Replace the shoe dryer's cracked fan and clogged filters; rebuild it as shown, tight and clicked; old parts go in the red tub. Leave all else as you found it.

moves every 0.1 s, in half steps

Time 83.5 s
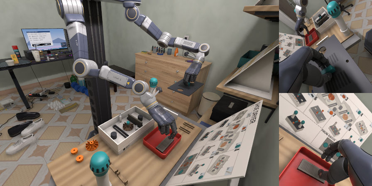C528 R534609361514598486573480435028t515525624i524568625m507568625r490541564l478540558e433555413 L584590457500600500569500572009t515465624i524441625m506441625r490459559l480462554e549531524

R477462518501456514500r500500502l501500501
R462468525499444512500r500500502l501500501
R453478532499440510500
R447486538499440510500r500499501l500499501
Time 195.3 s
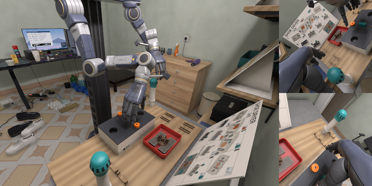C528 R500590369500600500458500409096t515488623i521604625m504606626r487606622l473601604e441557425 L525571442500600500464500593096t515512623i521395624m505394625r487402624l473411609e528550538

Lr500491498l500488495
Lr500496499l499492496
R496486500500496500500t500507502i500495501m500495500r500495500l500498501 Lt500493502i500505501m499505500r500503499l499499500
R494452494500480500500i500495501
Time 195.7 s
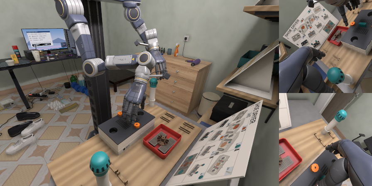C528 R500589369500600500459500409096t515489623i521602625m504605626r487605622l473600605e441557425 L525571442500600500464500593096t515511623i521397625m504395625r488395622l472398604e528550538

R491422481500466500500t500506501i500497500m500496500 Lt500494501i500504500m500505500r500505500
R481416458500454500500m500496500r500497500 Li500499499m500504500r500503500
R471426434500448500500
R463446415500448500500l499502499 Li500496498m500501500
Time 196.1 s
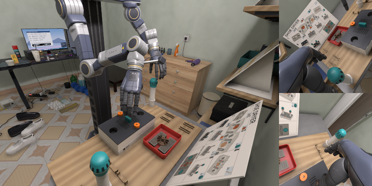C528 R497573360500600500490500400087t515495624i521595627m504599626r487600622l473597606e437557421 L525570442500600500464500593086t515505624i521405627m504402625r488401621l472401605e528550538

R460464403500450500500t500504501i500507499m500500499 Li500496498
R458480398498454500500t500499500i500508498 Li500496498
R456490398498458500500t500499500i500502499 Lt500497501i500493498m500501500
R456496396500458498500t500503500i500499500m500498500 Lt500501500i500492498m501500500l500499499
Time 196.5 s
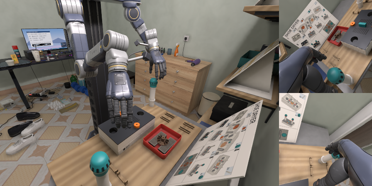C528 R488568338499600500525500403090t515496625i521601626m504599625r487599622l473597606e433554412 L525571442500600500464500593086t515504625i520404627m504402625r488401621l472401605e528550538

R456498396500458498500t500499500i501500500m500499501 Lt500501500i501497498m501500500l501500500
R456502398498458500500i501500500 Lm500499500
R460506403498460500500i500498499 Lt500499500i500501500m499500500
R464516417500462498500i500498500 Lt500500499i500498500l500501500
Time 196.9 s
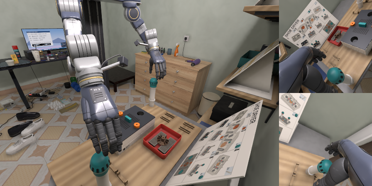C528 R479568316499600500554501416089t515495625i521599626m504598626r487599622l473597606e430547399 L525570442500600500464500593088t515504625i521401625m504402625r488401621l473401605e528550538

R474518442500468498500 Li500501500
R486512473 Lt500501500
R496504496498496500500
hold
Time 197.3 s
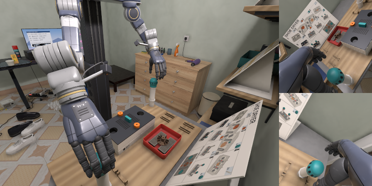C528 R476571307500600500566500425089t515495625i521599626m504598626r487599622l472597606e429542394 L524570442500600500464500593088t515505624i521402625m504402625r488401621l473402605e528550538

hold
hold
hold
hold
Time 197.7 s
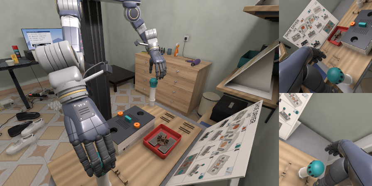C528 R476571307500600500566500425089t515495625i521599626m504598626r487599622l472597606e429542394 L525570442500600500464500593088t515505624i521402625m504402625r488401621l473401605e528550538

R502498504
R502498504
hold
hold
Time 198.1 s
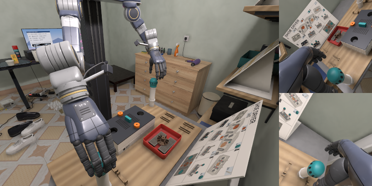C528 R476571307500600500566500425089t515495625i521599626m504598626r487599622l472598606e429542394 L525570442500600500464500593088t515505625i521402625m504402625r488401621l473401605e528550538

R498526502i500499500m500499500l500498501 L500528502t500499500i500501500m500501500r500502500l500507503
R498554502t500509500i500491500m500491500r500491500l500490503 L500556502t500490500i500510500m500510500r500511500l500511504
R498572504t500511500i500489500m500489500r500489500l500491503 L500572504t500489500i500512500m500512500r500513500
R498574504t500509500i500490500m500490500r500490499l500497501 L500576504t500490500m500510500r500506500
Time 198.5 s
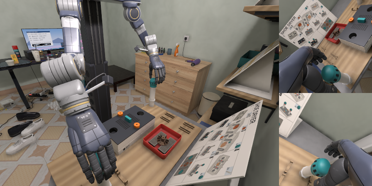C528 R476581307500600500566500425073t515503625i521590626m504590626r487591622l472589609e428544396 L525581442500600500464500593071t515496625i521411626m504410625r488411621l472411609e523552542

R498568504t500502500i500497500r500496500l500499500 L500570504i500502500m500501500r500503500
R498554504500500500500t500502500i500498500r500497500 L498556504t500499500i500501500m500502500
R498530504 L498530502t500497500i500503500
L500508502t501488500i500508500m500505500
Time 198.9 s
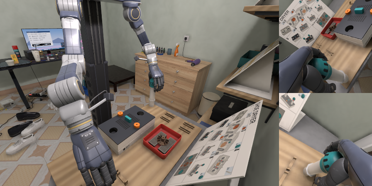C528 R476593308500600501566501425065t515506625i521586626m504585626r487586622l472588609e428546397 L525593442500600500464500593062t515492625i521415625m504414625r488414621l472412609e520553545

Rt500502500 Lt500497500i500502500m500501500
Rt500503500i500498500m500498500 Lt500503500i500497500m500499500
Rt500501500i500499500m500500499
Rt500504500i500498500m500499500
